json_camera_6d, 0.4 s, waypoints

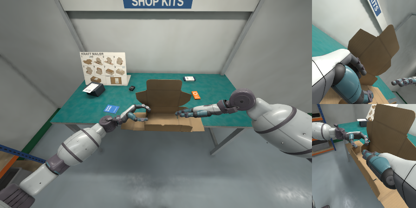R 206 132 563, -24 90 37, -67 -42 60, 35, tips 73 128 91, 37 177 120, 6 190 126. L -62 72 696, 97 24 -1, -21 83 -52, 49, tips 26 -25 153, 30 -95 154, 8 -95 154. Base. Head 0 48. Camera 1453, 0 -67 -74
{"right": {"position": [0.206, 0.132, 0.563], "rotation": [-0.700, 0.106, -0.707, -0.674, -0.425, 0.604], "gripper": 0.035, "thumb": [0.073, 0.128, 0.091], "index": [0.037, 0.177, 0.120], "middle": [0.006, 0.190, 0.126]}, "left": {"position": [-0.062, 0.072, 0.696], "rotation": [0.113, -0.503, -0.857, -0.210, 0.831, -0.516], "gripper": 0.049, "thumb": [0.026, -0.025, 0.153], "index": [0.030, -0.095, 0.154], "middle": [0.008, -0.095, 0.154]}, "base": [0.000, 0.000, 0.000], "head": [0.000, 0.836]}

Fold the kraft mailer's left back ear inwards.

{"right": {"position": [0.207, 0.131, 0.563], "rotation": [-0.700, 0.105, -0.707, -0.674, -0.424, 0.605], "gripper": 0.090, "thumb": [0.060, 0.015, 0.152], "index": [0.030, 0.134, 0.152], "middle": [0.006, 0.140, 0.153]}, "left": {"position": [-0.062, 0.076, 0.701], "rotation": [0.113, -0.527, -0.843, -0.213, 0.815, -0.538], "gripper": 0.054, "thumb": [0.021, -0.021, 0.153], "index": [0.030, -0.095, 0.154], "middle": [0.006, -0.095, 0.154]}, "base": [0.000, 0.000, 0.000], "head": [0.000, 0.834]}
